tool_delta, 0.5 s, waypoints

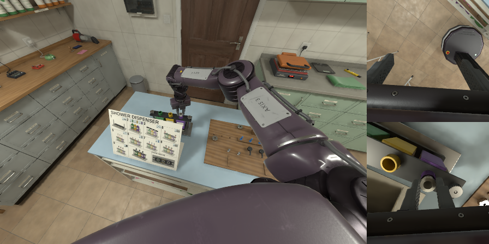R -15 582 525, 0 100 1, 95 0 33, 25. L -541 293 37, 0 100 0, 95 0 30, 110. Base. Head -17 52. Camera 750, 0 79 61, 100 0 0

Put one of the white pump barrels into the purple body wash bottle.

R499500512500500500475 L500500500500500500500 B500500500 E501500
